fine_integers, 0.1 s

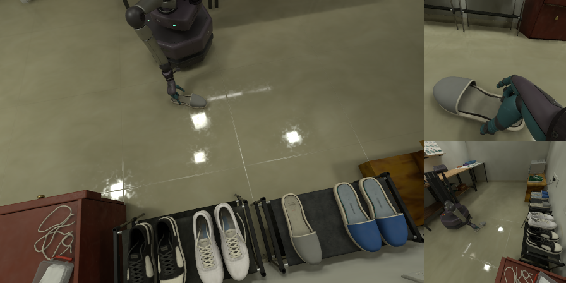R 485 230 51, -7 49 -87, 99 15 0, 66, tips 15 -8 124, 15 102 125, 6 44 74, -10 40 66, -21 39 59. Base. Camera 1176 787 1308, -33 -16 -93, -36 93 -3
48537,23030,5120,-17660,-20518,-4753,6568,1539,-785,12378,1540,10180,12459,623,4386,7411,-979,4023,6578,-2111,3872,5910,0,0,0

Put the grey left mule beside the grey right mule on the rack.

48298,23863,1858,-17685,-20528,-4776,6581,1532,-801,12373,1535,10157,12443,625,4390,7418,-988,4008,6525,-2067,3897,5873,-1,21,-1
